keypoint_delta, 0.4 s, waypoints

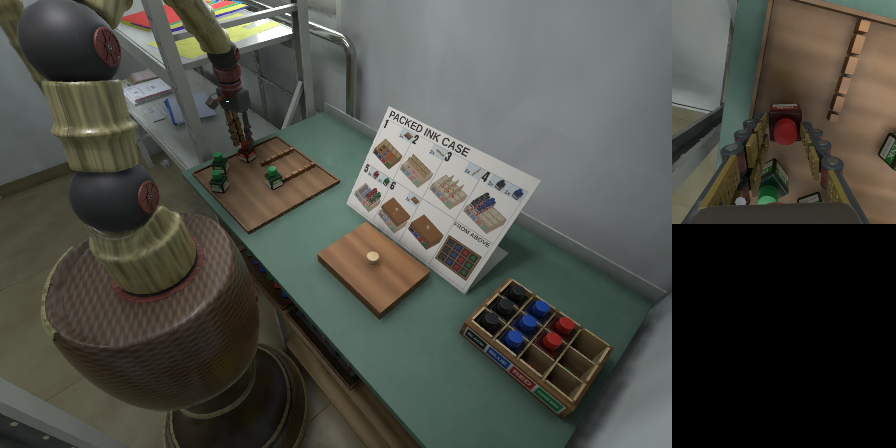R -317 635 1009, 0 100 1, 83 1 -56, 38. Base. Camera 715, -1 72 70, 100 2 0

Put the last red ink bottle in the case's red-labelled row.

R500501499519499488482499513
